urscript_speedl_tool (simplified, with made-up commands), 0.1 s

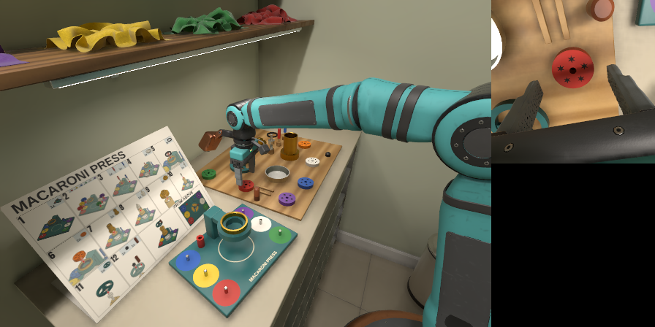R -18 496 725, 0 100 0, -50 0 -87, 76. Camera 559, -2 52 85, 100 4 0

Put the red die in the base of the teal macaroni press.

speedl(in_tool([-0.008, -0.006, 0.109, 0.00, 0.00, 0.00]), a=5)
rq_move(79)
